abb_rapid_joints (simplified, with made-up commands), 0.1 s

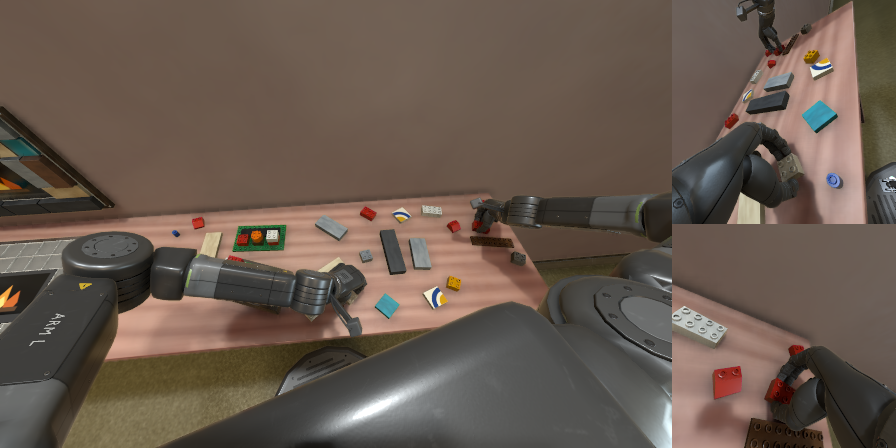R joints 70 87 -118 87 -152 24 -86, 332 -629 20, 0 0 -100, 78 -63 0, 26, tips 14 25 124, 23 66 125, 6 67 125, -10 43 56, -22 42 51. L joints 69 5 -118 105 25 -47 65, 259 -139 23, 0 0 -100, -41 91 0, 34, tips 15 -22 124, 24 -71 125, 6 -71 125, -10 -40 66, -22 -39 59. Torso joints 380. Base. Head -20 54. Camera 60 -29 662, 55 -20 -81, -34 -94 0
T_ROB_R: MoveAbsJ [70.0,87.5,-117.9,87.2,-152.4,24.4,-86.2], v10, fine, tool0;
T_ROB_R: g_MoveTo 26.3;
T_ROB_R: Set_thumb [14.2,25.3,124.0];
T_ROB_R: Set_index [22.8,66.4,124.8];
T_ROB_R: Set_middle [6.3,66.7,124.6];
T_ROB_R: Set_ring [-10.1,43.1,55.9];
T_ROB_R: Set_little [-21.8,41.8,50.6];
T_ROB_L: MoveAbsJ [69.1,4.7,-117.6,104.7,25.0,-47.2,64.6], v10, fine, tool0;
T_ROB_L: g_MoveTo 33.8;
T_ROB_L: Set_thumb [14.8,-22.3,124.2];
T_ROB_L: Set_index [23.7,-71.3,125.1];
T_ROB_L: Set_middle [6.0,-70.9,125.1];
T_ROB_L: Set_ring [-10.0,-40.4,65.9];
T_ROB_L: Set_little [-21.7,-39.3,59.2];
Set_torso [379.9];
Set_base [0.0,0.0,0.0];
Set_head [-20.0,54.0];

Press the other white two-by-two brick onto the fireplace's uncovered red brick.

T_ROB_R: MoveAbsJ [69.9,87.4,-117.9,87.1,-152.6,24.4,-86.0], v10, fine, tool0;
T_ROB_R: g_MoveTo 11.2;
T_ROB_R: Set_thumb [16.0,45.3,118.0];
T_ROB_R: Set_index [22.4,56.5,122.1];
T_ROB_R: Set_middle [5.6,57.5,121.6];
T_ROB_R: Set_ring [-10.4,42.5,56.1];
T_ROB_R: Set_little [-21.4,41.8,50.5];
T_ROB_L: MoveAbsJ [67.3,5.5,-116.1,104.5,25.0,-47.7,62.1], v80, fine, tool0;
T_ROB_L: g_MoveTo 26.2;
T_ROB_L: Set_thumb [14.8,-25.8,124.2];
T_ROB_L: Set_index [23.7,-67.2,125.1];
T_ROB_L: Set_middle [6.0,-65.8,125.1];
T_ROB_L: Set_ring [-10.0,-40.6,66.1];
T_ROB_L: Set_little [-21.5,-39.3,59.3];
Set_base [0.0,-0.1,0.0];
